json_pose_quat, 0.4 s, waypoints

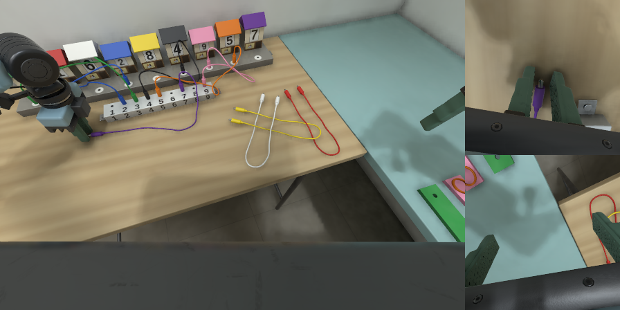R 428 -391 185, 8 1 -100, -7 100 1, 110. L 523 394 17, -3 14 -99, 99 13 -2, 20. Base. Head 0 60. Camera 213 0 442, 50 0 -87, 0 -100 0
{"right": {"position": [0.428, -0.391, 0.185], "rotation": [0.038, -0.037, 0.999, 0.004], "gripper": 0.110}, "left": {"position": [0.523, 0.394, 0.017], "rotation": [0.058, -0.658, -0.749, -0.041], "gripper": 0.020}, "base": [0.000, 0.000, 0.000], "head": [0.001, 1.052]}

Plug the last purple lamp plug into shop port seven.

{"left": {"position": [0.524, 0.368, 0.061]}, "head": [-0.002, 1.051]}
